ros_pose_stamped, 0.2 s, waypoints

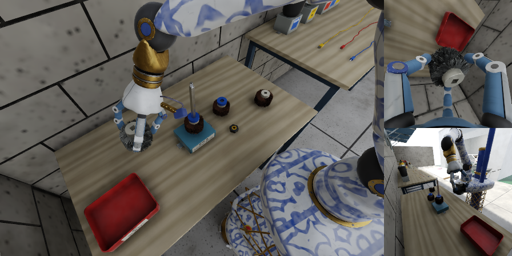R 397 431 291, -11 44 -89, -19 87 46, 74, tips 0 -45 146, 39 21 146, -40 22 147. Base. Camera 114 390 669, 52 -20 -83, -42 -90 -5
pose: {position: {x: 0.3971, y: 0.4306, z: 0.2914}, orientation: {x: 0.104, y: -0.966, z: -0.233, w: 0.030}}
gripper: {position: 0.0740}
thumb: {thumb_x: 0.0000, thumb_y: -0.0451, thumb_z: 0.1463}
index: {index_x: 0.0387, index_y: 0.0214, index_z: 0.1462}
middle: {middle_x: -0.0400, middle_y: 0.0220, middle_z: 0.1465}
base: {forward: 0.0000, left: 0.0000, turn_left: 0.000}

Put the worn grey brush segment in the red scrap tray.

pose: {position: {x: 0.3784, y: 0.4712, z: 0.2555}, orientation: {x: 0.121, y: -0.965, z: -0.229, w: 0.031}}
gripper: {position: 0.0592}
thumb: {thumb_x: 0.0000, thumb_y: -0.0308, thumb_z: 0.1436}
index: {index_x: 0.0192, index_y: 0.0130, index_z: 0.1414}
middle: {middle_x: -0.0194, middle_y: 0.0112, middle_z: 0.1416}
base: {forward: 0.0000, left: 0.0001, turn_left: 0.000}
